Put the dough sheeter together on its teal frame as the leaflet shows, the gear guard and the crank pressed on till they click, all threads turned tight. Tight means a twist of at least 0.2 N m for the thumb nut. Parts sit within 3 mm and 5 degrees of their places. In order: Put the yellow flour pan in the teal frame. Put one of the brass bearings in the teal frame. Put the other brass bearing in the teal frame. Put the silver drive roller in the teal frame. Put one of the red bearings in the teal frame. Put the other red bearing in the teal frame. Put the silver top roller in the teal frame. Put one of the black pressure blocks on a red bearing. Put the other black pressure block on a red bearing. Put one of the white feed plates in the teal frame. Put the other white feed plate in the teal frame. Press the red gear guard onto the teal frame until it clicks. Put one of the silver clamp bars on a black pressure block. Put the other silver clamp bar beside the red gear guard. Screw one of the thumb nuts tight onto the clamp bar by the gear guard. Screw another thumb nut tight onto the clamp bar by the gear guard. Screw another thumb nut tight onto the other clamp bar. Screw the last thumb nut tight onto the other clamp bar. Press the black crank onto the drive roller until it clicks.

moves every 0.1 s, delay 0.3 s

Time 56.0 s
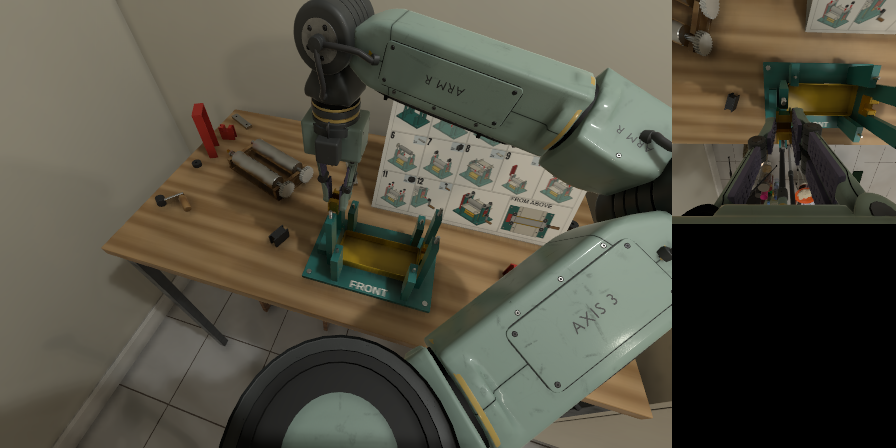C552 R499590336500600499596500471019e573545288 E502552

R499499500
hold
R499501500
R500503500
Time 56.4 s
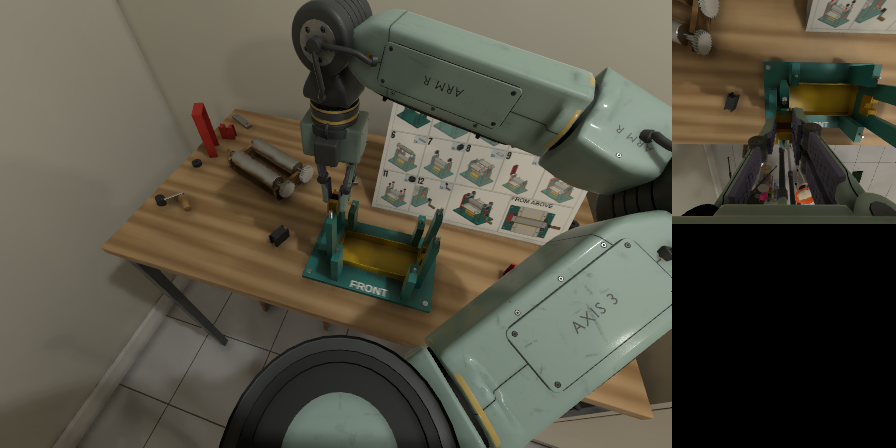C552 R498590335500600499596499471019e573545288 E502552

R500504500
hold
hold
hold
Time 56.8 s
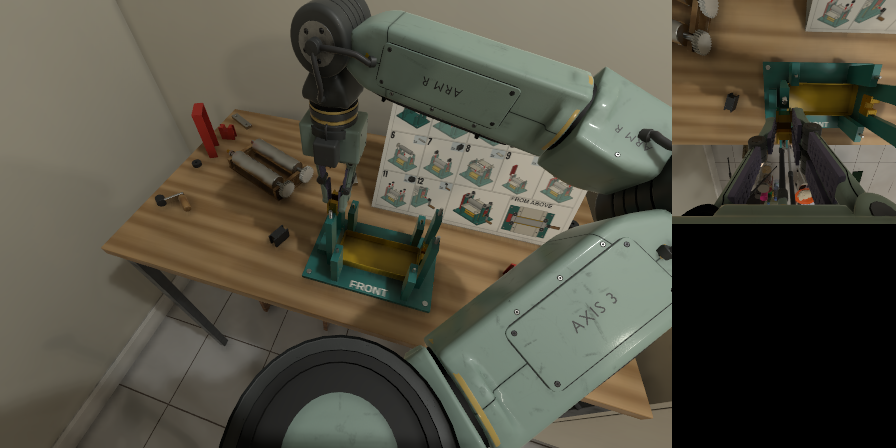C552 R498591335500600499596499471019e573545288 E502552

R499512499
R500523499
R500533498
R500540498
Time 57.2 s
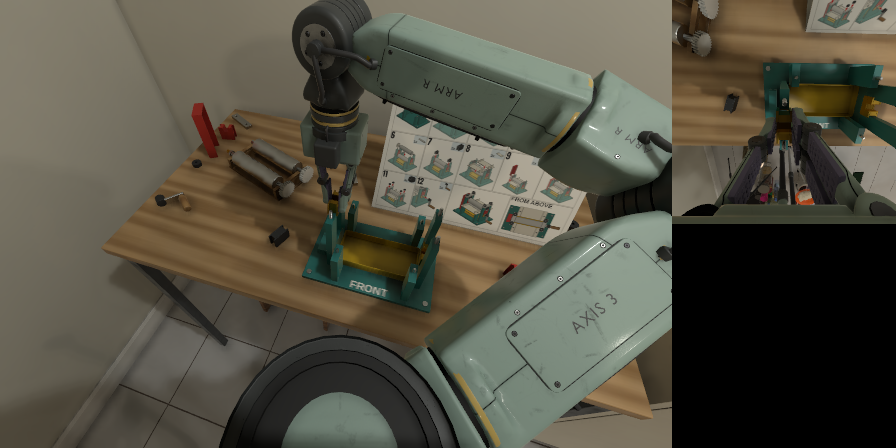C552 R499591336500600500596500471019e573545288 E502552

R500538499e505521504
R501531499
R501522499
R500515499
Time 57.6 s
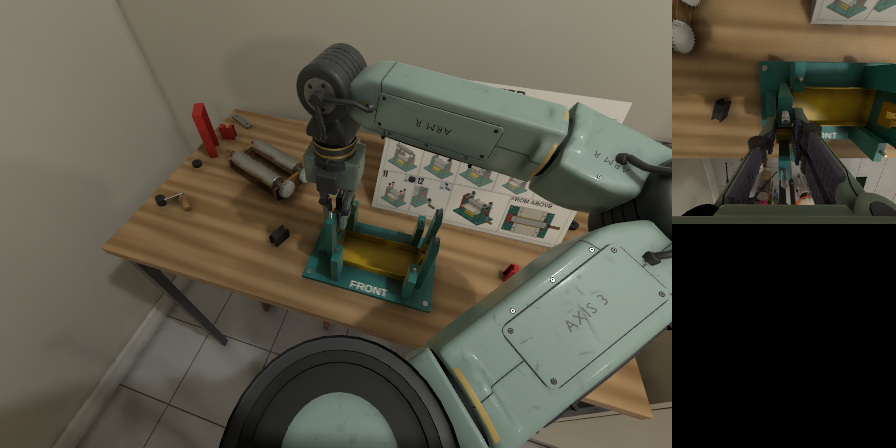C552 R498605336501600501596500471019e575550288 E502552

hold
R500505499
hold
R500503499
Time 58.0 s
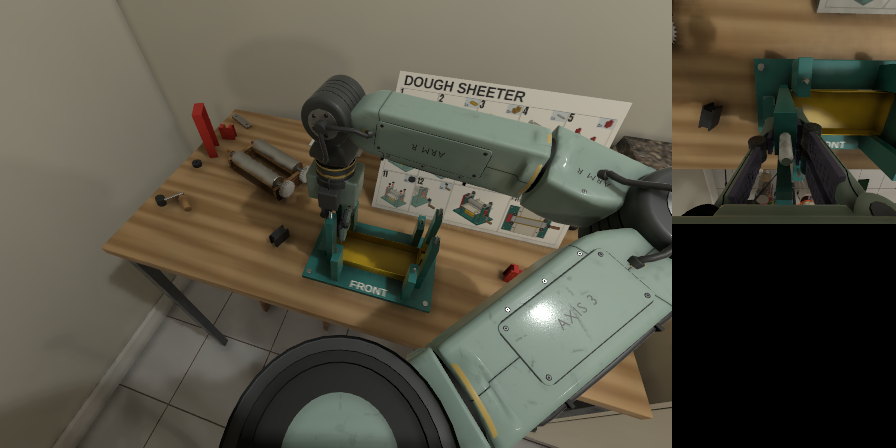C552 R499613336500600500596500471019e576555289 E502552

R500503499499500500510
hold
hold
hold
R500498500
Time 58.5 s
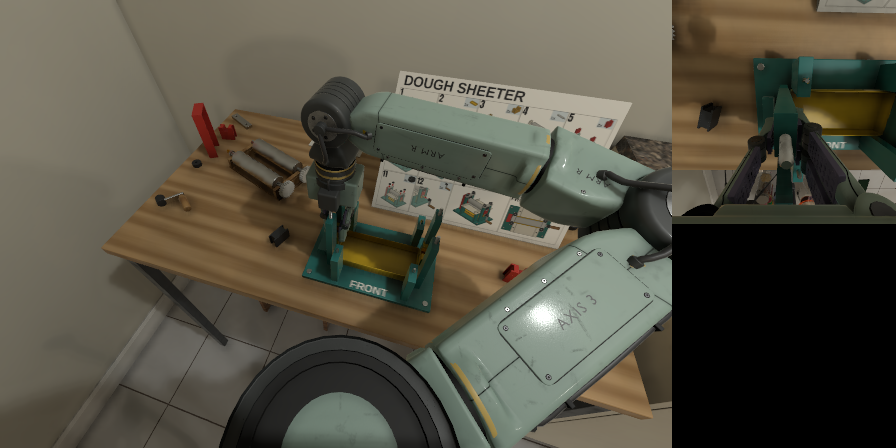C552 R499613335500600500596500471021e576555289 E502552

R500490501
R501480504500498500500
R505473516500493500500
R508470529499488500528
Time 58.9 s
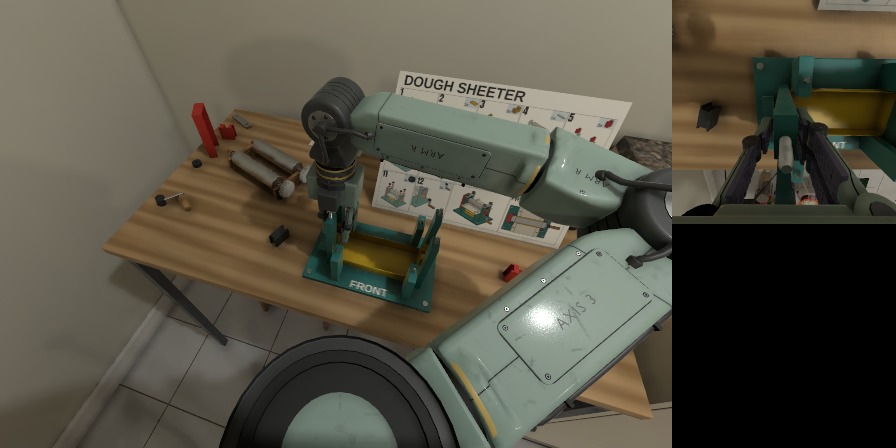C552 R499613335500600500596500471029e576555289 E502552

R507476537499485500500
R501483540500483500500
R491490540501482500500
R480496537501482500500
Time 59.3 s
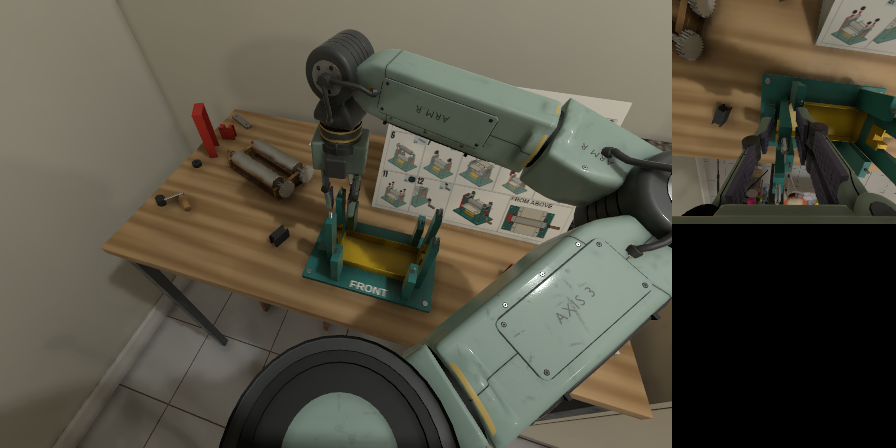C552 R501601345500600499599500484032e574552291 E502552

R471500535501482500500
R465502532501482500500
R461503528501482500500
R460503526501482500500
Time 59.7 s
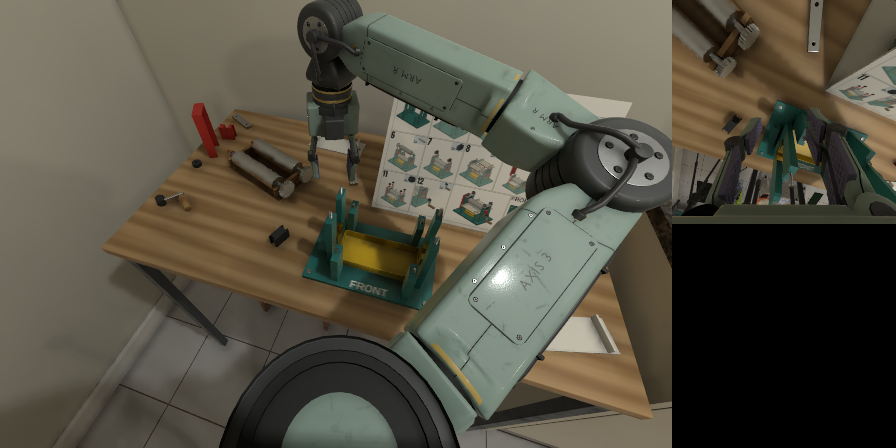C552 R496597361500600499599500511057e565552303 E502552

R457504526501482500500
R457504525501482500500
R457505525501482500500
R458506524501482500500
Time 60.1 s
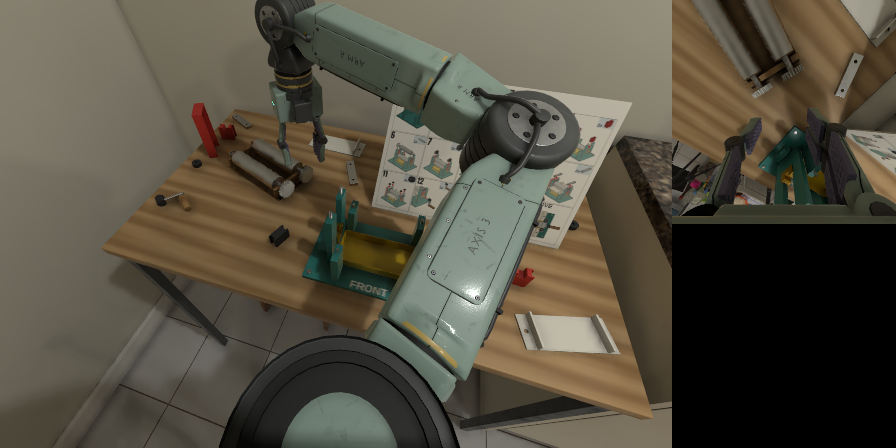C552 R479598374500600499593500538057e550553317 E502552

R460510523501482500500
R462514522501483501500
R471519517501486501500
R480522511502489500500
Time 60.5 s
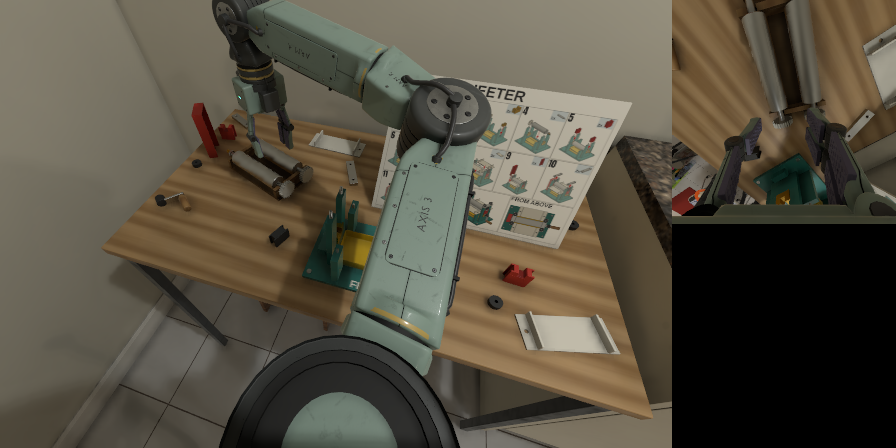C552 R461600385501600498579500562057e532554328 E502552

R488519506502493500500
R494513503
R498508501
R500504500
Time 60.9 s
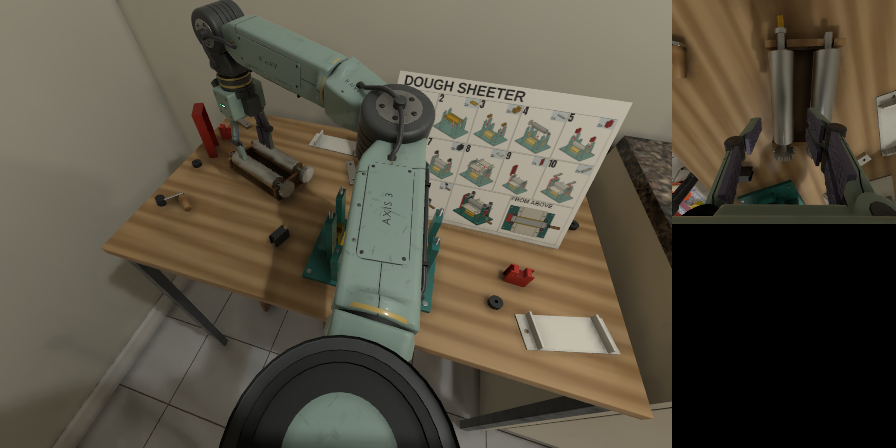C552 R449608391501600499565500576057e518558333 E502552

R501502500500500500500
hold
hold
hold
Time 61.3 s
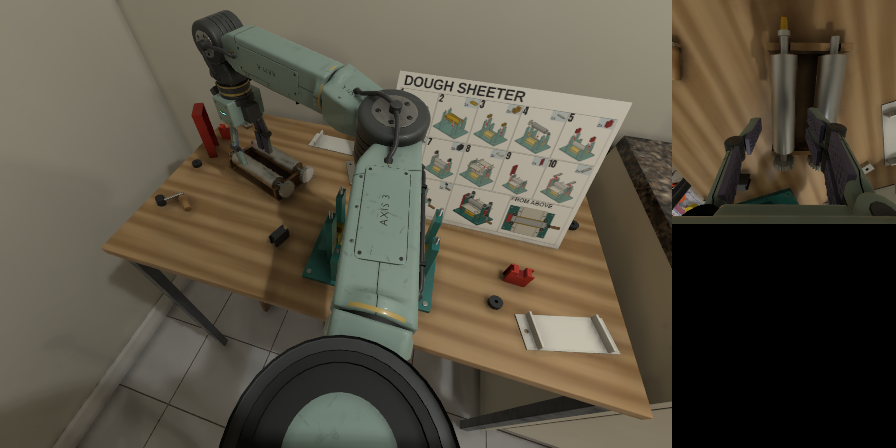C552 R448611391500600500565500576057e517560334 E502552

hold
R499509501
R498519501
R498525501
R499525501
R499520501
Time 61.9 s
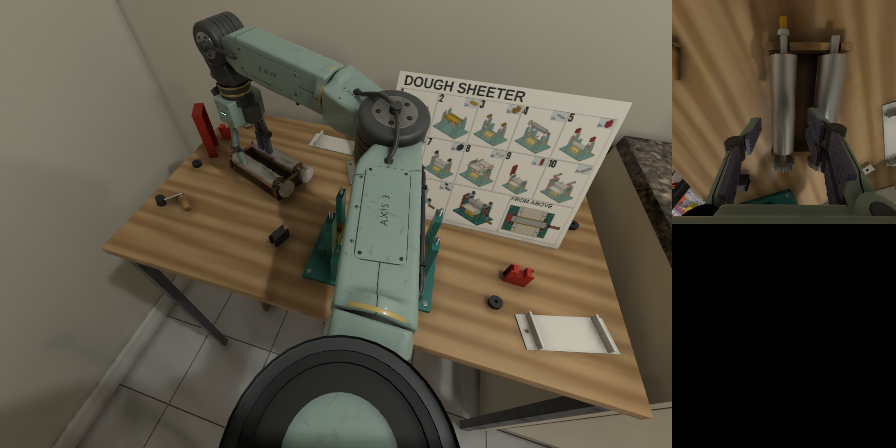C552 R448613392500600500565500576057e517561334 E502552

R500513500500500500474
R500507500
R500504500
R500502500
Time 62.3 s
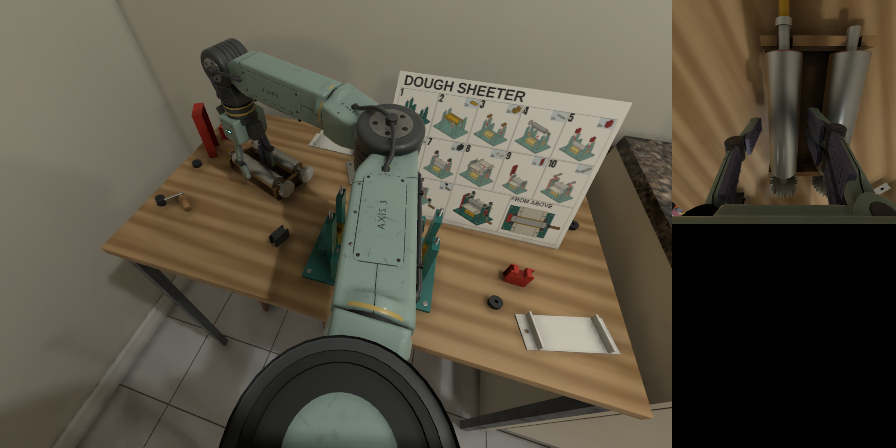C552 R448623392500600500565500576057e517566335 E502552

hold
hold
hold
hold
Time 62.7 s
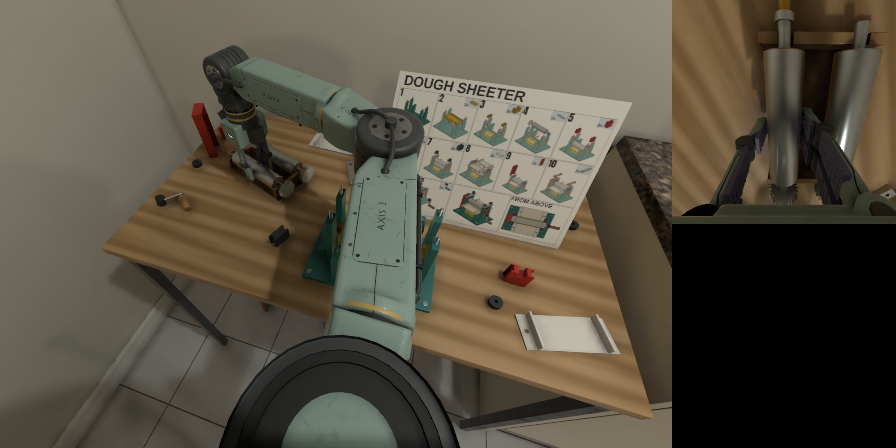C552 R448625392500600500564500576039e517567335 E502552

R500490500e501498499
R500477499500501500500e500494499
R501462496501506500500e502482497
R503453492501511500500e503475496
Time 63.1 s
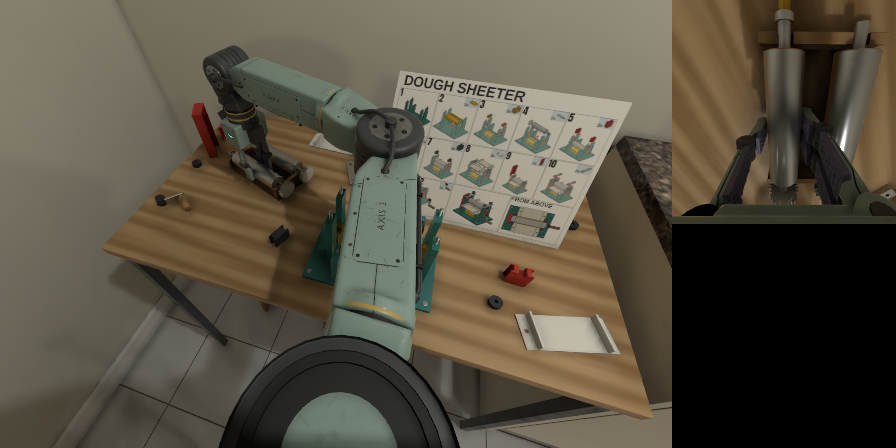C552 R448625392500600500564500576039e517567335 E502552

R506456488500515500500
R509466486500517500500
R513474486500519500500
R515478484499519500500
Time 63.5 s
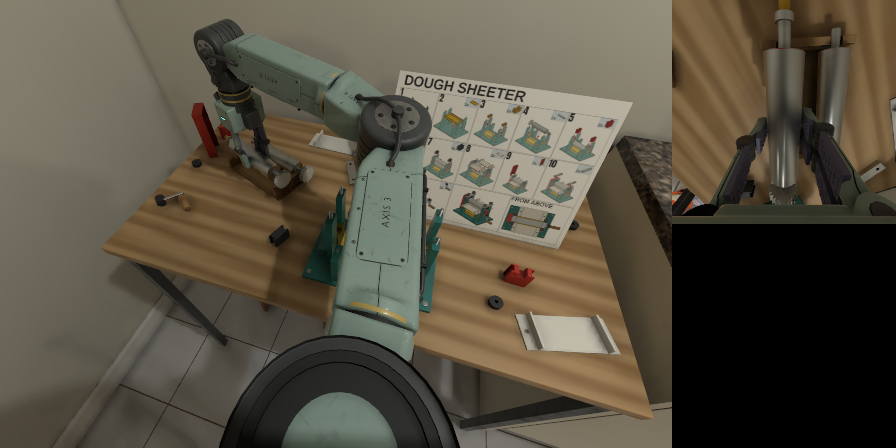C552 R449612390500600500571499570039e518561333 E502552

R517481484499518500500
R517482484500518500500
R518483484500518500500
R518484484500518500500
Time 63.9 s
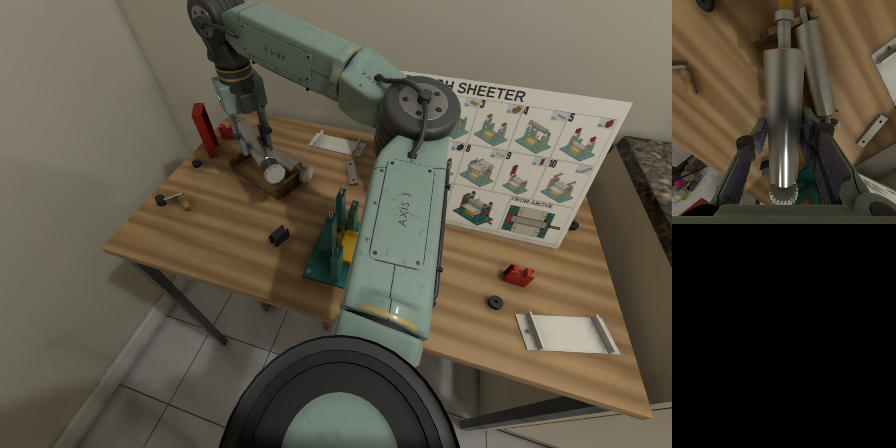C552 R454600384500600500588500548039e525554330 E502552

R518485484500518500500
R518485484499518500500
R520485484499518500500
R519486484500517500500
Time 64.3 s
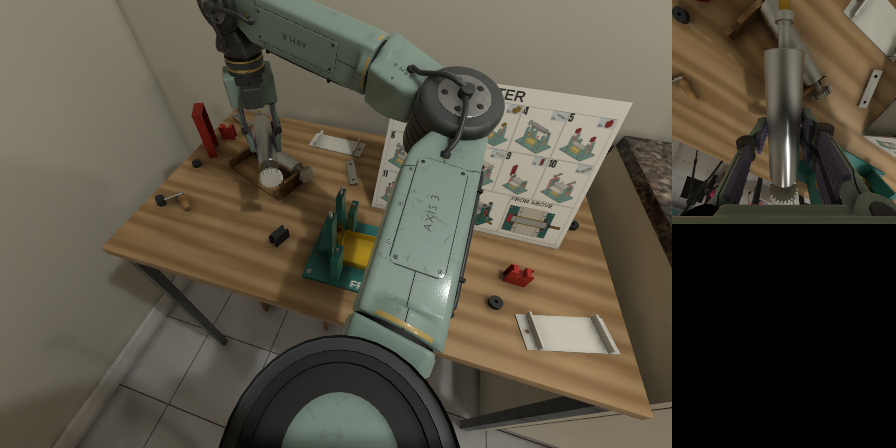C552 R462593377500600501598500521039e534550325 E502552

R519487484500518500500
R519487484499518500500
R519487484499518500500
R518488484500518500500e516494485
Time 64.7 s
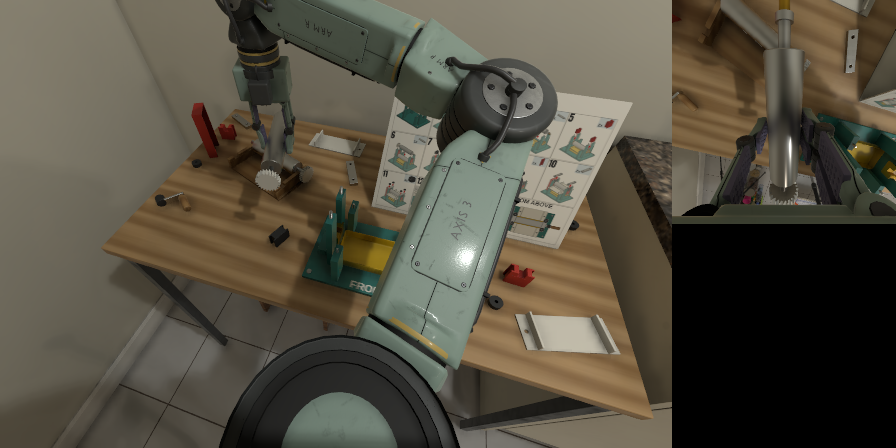C552 R470587370500600501600500494039e543545319 E502552

R518489484500518500500e516494484
R519490484500518500500
R519490485500518500500
R518490485499517500500
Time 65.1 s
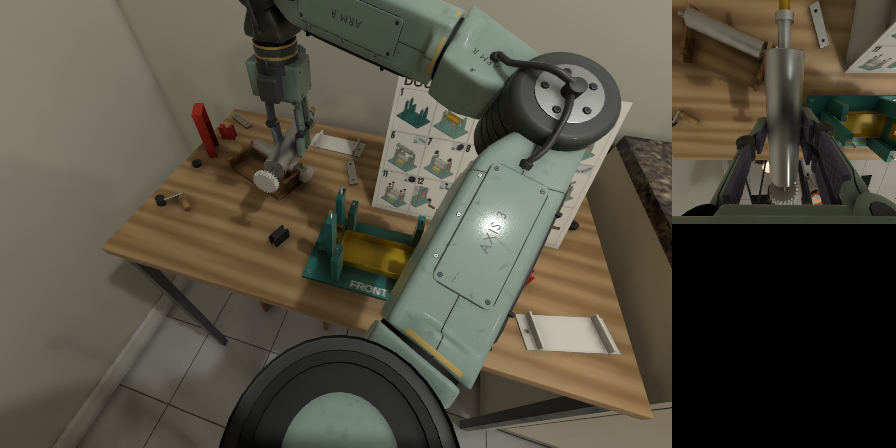C552 R478583363500600500594500466039e550541312 E502552

R519491484499518499500
R518491484500518500500
R518492485500518500500
R519493485499518500500
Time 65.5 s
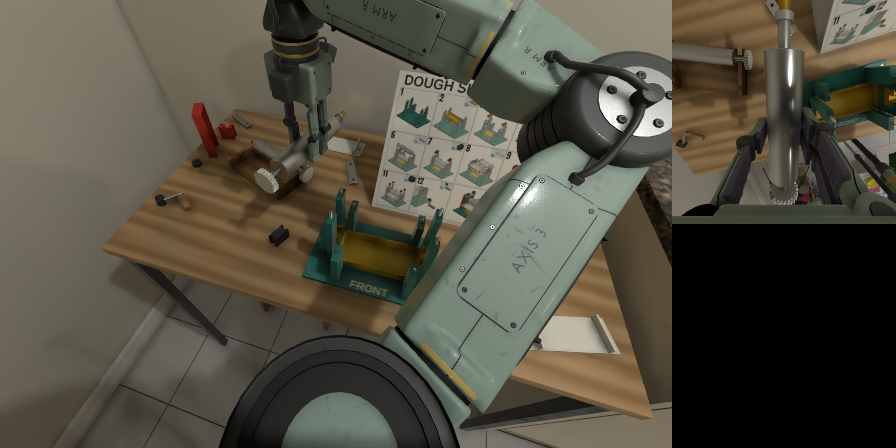C552 R486579356500600500581500442039e558538303 E502552

R518493485500518500500
R518493485500518500500e514503483
R518494485500517500500e514511489
R518495485499518500500e513506484
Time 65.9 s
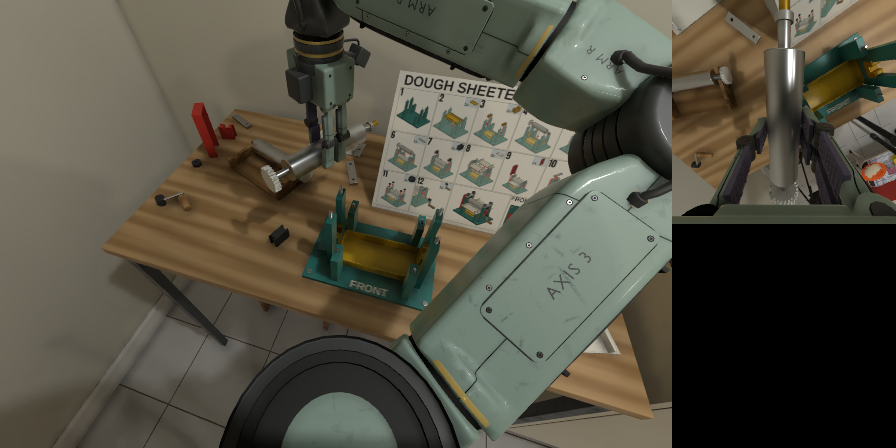C552 R495576349500600500562500421039e563534294 E502552

R518495485499518500500
R518495485500518500500
R518497485500518499500
R517498486500518500500
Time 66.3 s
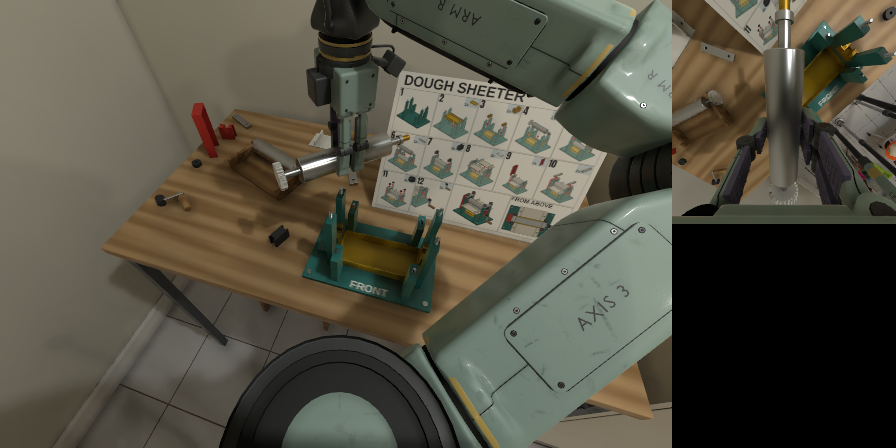C552 R503574342500600500537500407039e569536286 E502552

R516500486500518500500
R517502487500518500500e510507483
R516508488500517500500e513518490
R514516490499517500500e511515488
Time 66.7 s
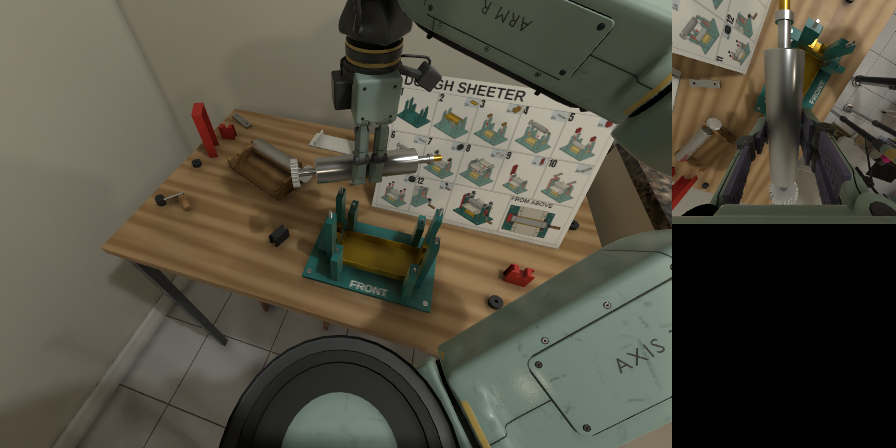C552 R510574336500600500510500401039e573533274 E502552

R510523492499515500500
R507525495500512500500
R504520497500507500500
R502512498
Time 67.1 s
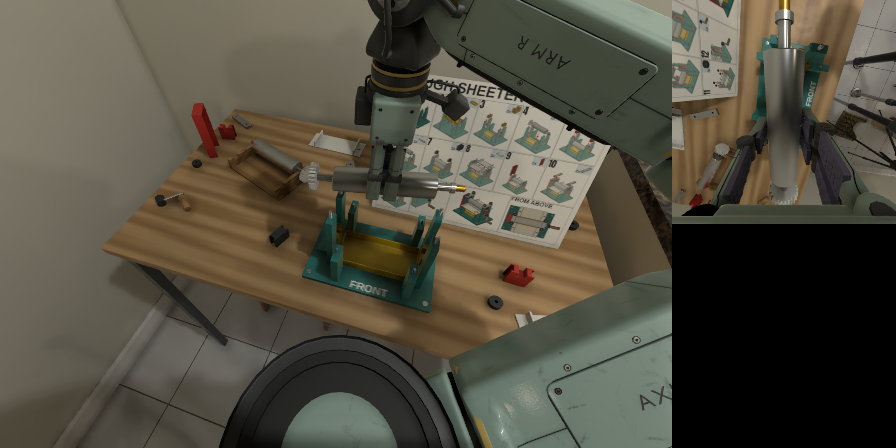C552 R517578330500600500483500401039e578538267 E502552

R501505500
R500502500
hold
hold
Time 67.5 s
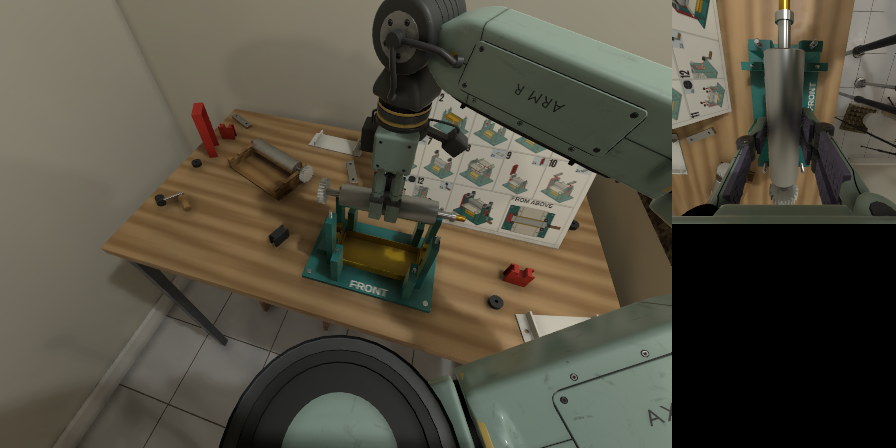C552 R519588329500600500471500404039e580540264 E502552

R500498500
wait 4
R500507500500501499500
R500517499500501498500
R500524499500500497500
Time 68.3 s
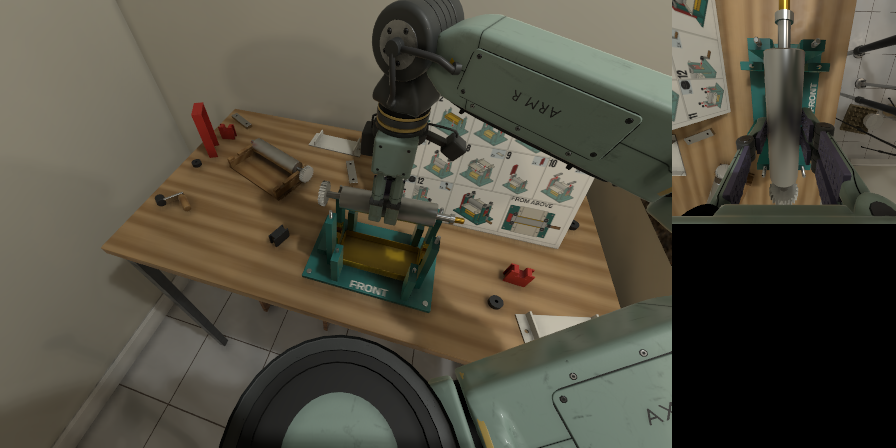C552 R519589329500600500471500404039e580541264 E502552

R500526499499500497500e502508507
R500523500499500498500
R501518500500500498500
R500511499
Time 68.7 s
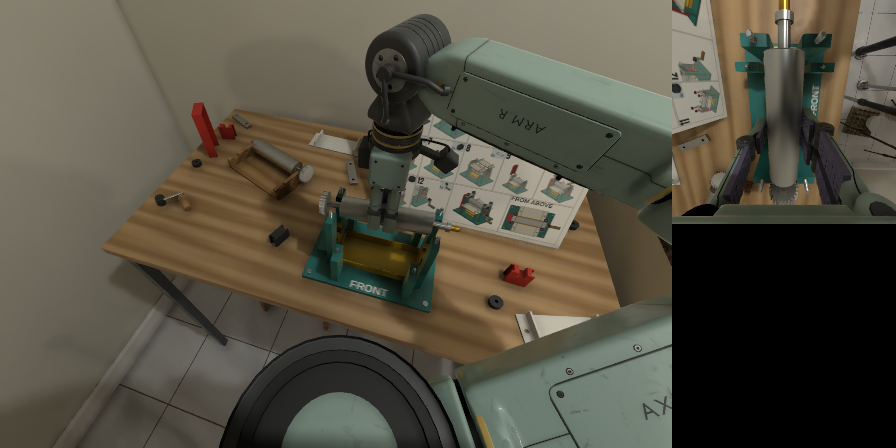C552 R519596329503600499471500404039e580542265 E502552

R499507499
R500504500
R500502500
R498500500
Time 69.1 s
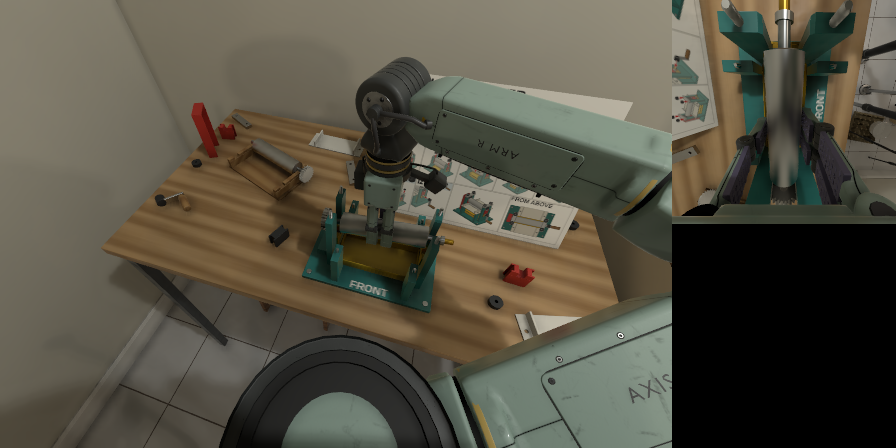C552 R519605329506600499471500404039e581545267 E502552

R496500501
R497500501
R499501500
R500502500500500502500
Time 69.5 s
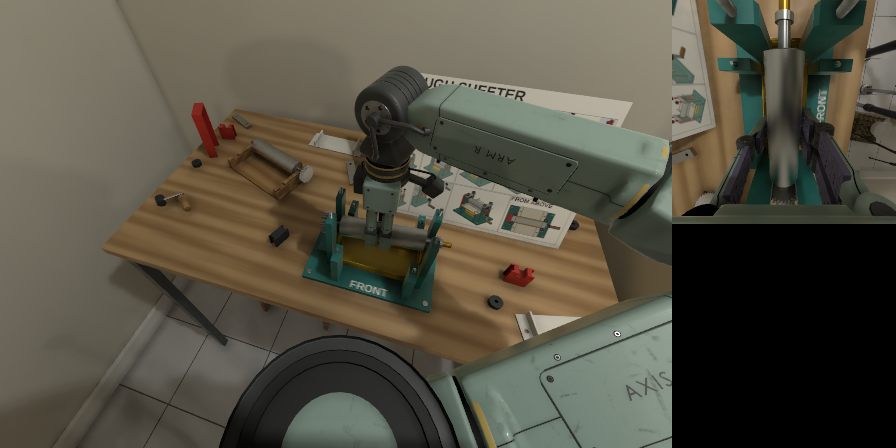C552 R519607329506600499471500404039e581545268 E502552

R501503500501500503500
R502505500501500504500
R502506499501500504500
R502506499501500503500
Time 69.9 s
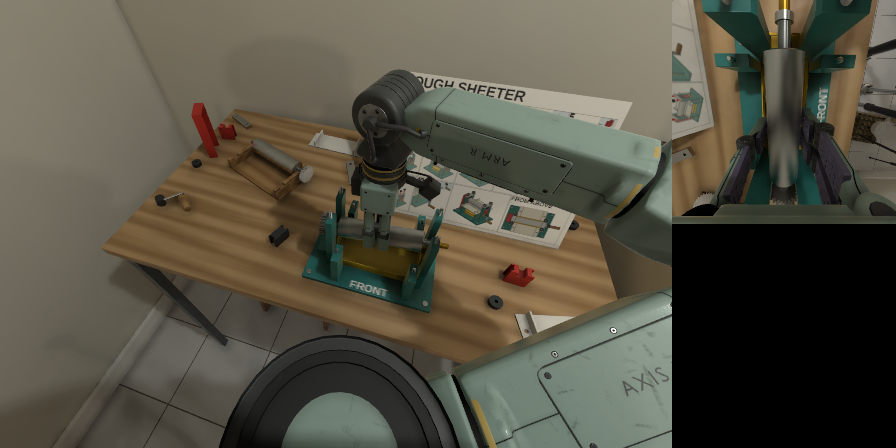C552 R518609329505600498471500404039e581546268 E502552

R501506499501500502500
R501505499
R501503500
R500501500
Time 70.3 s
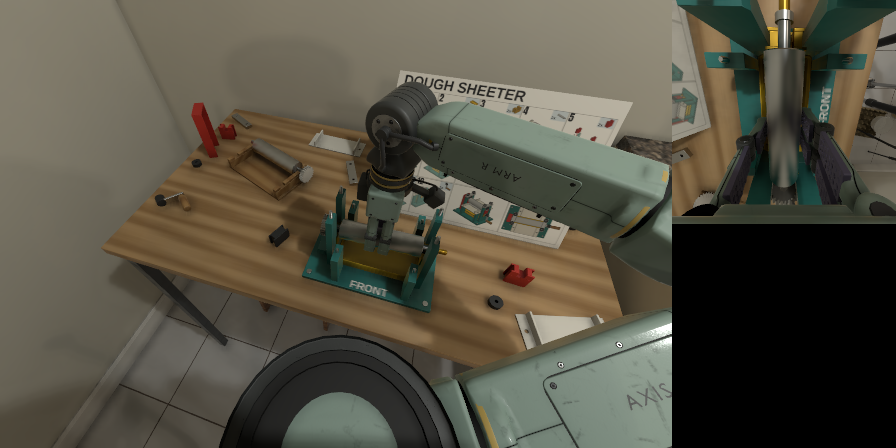C552 R519612329500600500471500404039e583550265 E502552

hold
hold
R500500500500500500513
hold
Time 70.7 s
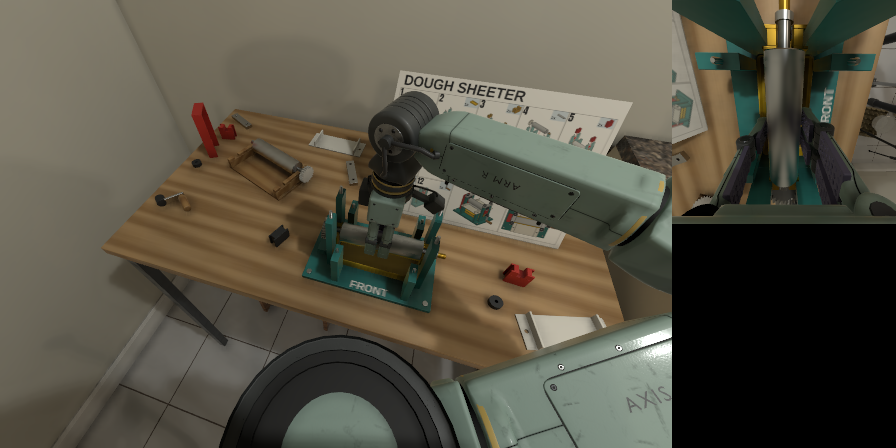C552 R519614329499600501470500405039e584552264 E502552

hold
hold
R500499500
R500489500
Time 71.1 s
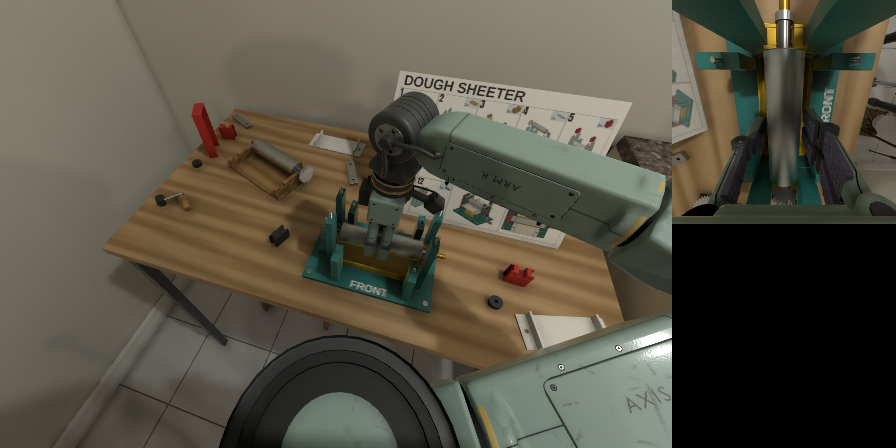C552 R519614329499600501470500405051e584552264 E502552

R501477500
R507464501e498489494
R514456504e497487492
R524456506e498489489
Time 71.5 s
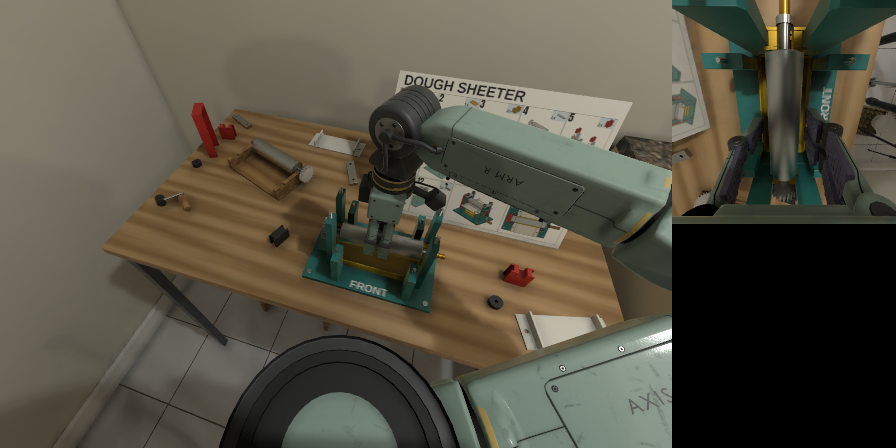C552 R519611329499600501470500405052e584551264 E502552

R534461507499501500500
R543470502
R548479496500502500490
R550491489
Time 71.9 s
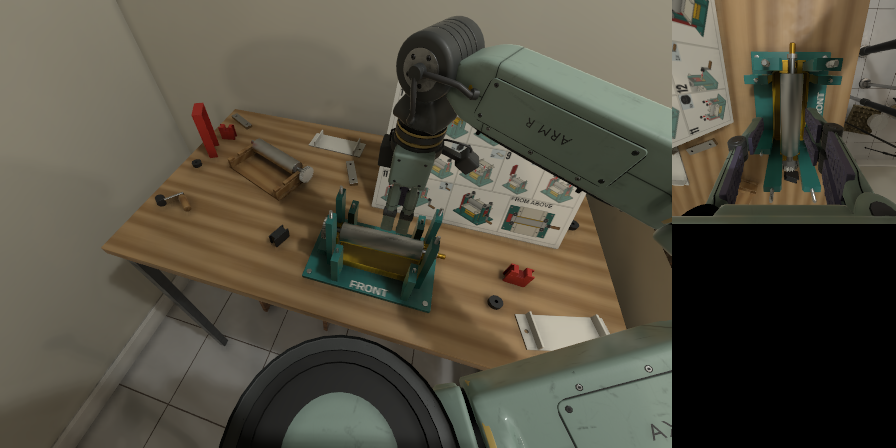C552 R528593331499600501470500405052e583546260 E502552

R551501484500501499500e502504465
R550510484499501499500e500501463
R550517485499502499500e501508468
R548523487e503517474
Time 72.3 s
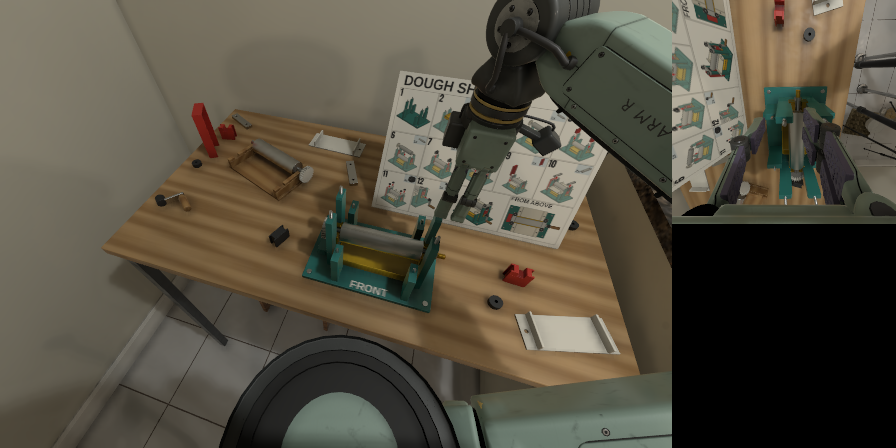C552 R549585328498600501468500405045e584546249 E502552

R547528487500501499500
R544530489
R541532490500501499500
R534532492
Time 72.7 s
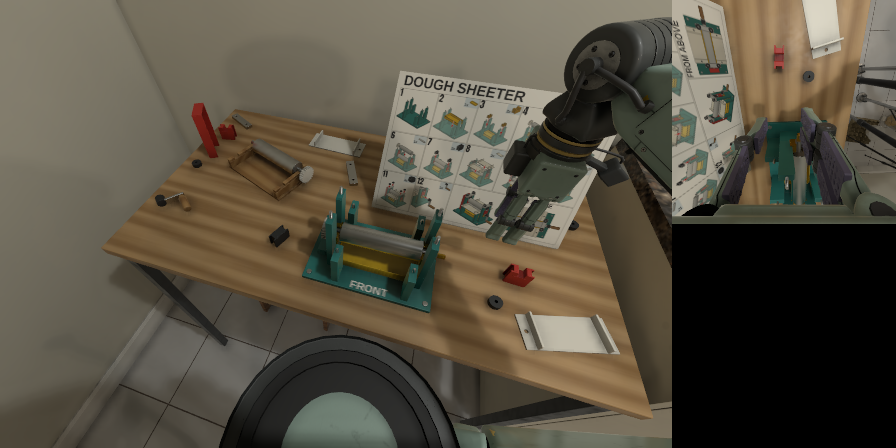C552 R570594321498600500466500406042e585551235 E502552

R525530494
R515522497
R506515499
R502508499
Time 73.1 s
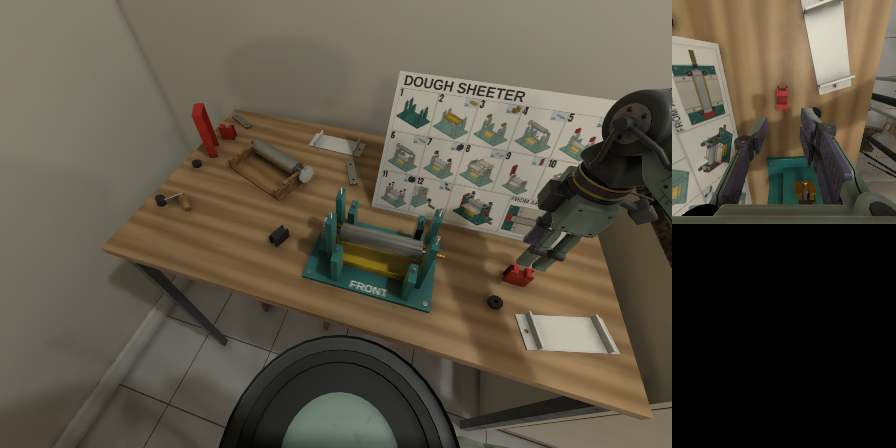C552 R587607317499600500465500406042e586559228 E502552

R500504500
hold
hold
R500500500
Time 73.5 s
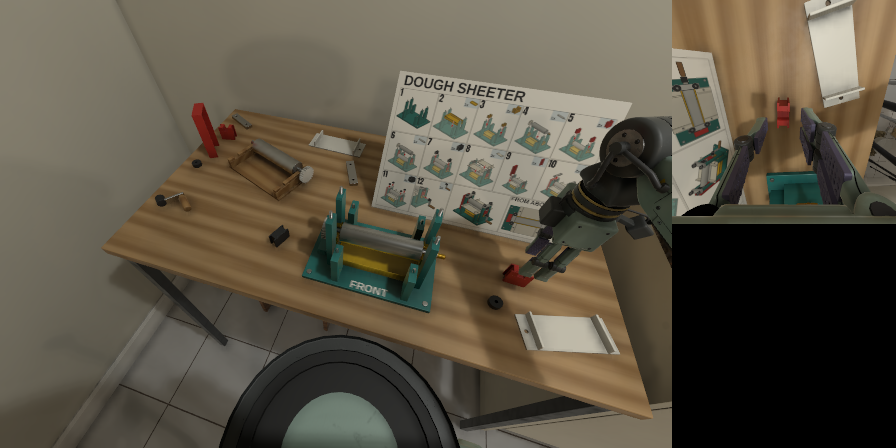C552 R590613316499600500465500406042e586563226 E502552

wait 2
R500508500
R500515501500501500500
R500519501
R500519500
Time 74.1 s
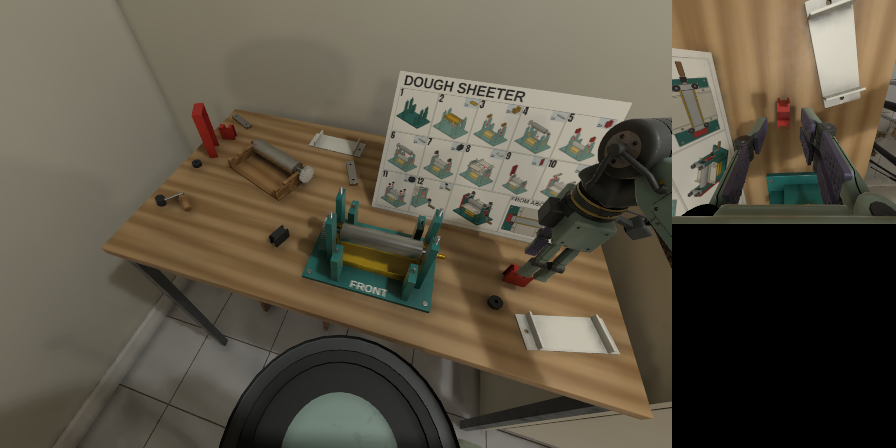C552 R590614316499600500465500406042e586563226 E502552

R500515500
R500511500500500500468
R500506500
R500504500
